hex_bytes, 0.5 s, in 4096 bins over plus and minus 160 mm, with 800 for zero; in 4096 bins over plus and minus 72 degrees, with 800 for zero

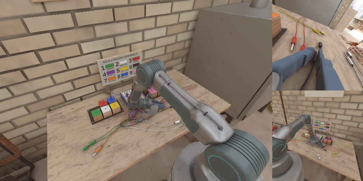R 185 737 687, 91 37 18, 23 -12 -97, 11. Base. Camera 760, -2 64 77, 100 3 0

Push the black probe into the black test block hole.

B987A766F78D72F86FFFF800800800
